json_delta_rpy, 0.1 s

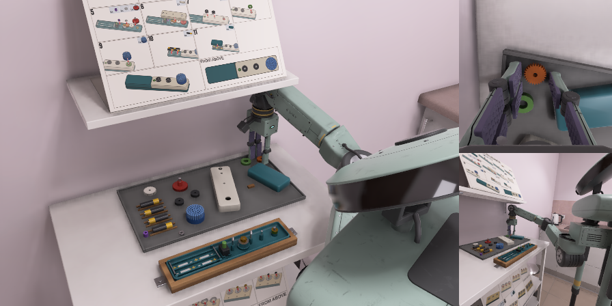R 699 -386 888, 0 -1 -100, -99 17 0, 34. Base. Camera 38 475 1611, 56 -62 -55, -73 -68 1

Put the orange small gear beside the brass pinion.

{"arm": {"grip": 0.17}}
